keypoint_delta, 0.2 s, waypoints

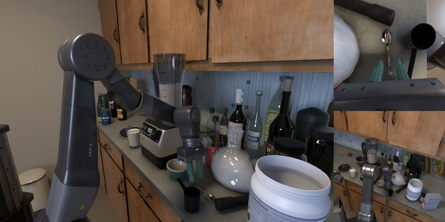R 97 397 558, 12 98 -17, -82 0 -57, 29. Camera 450, -1 25 97, 100 3 0

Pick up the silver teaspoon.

R500505500495499498503499503
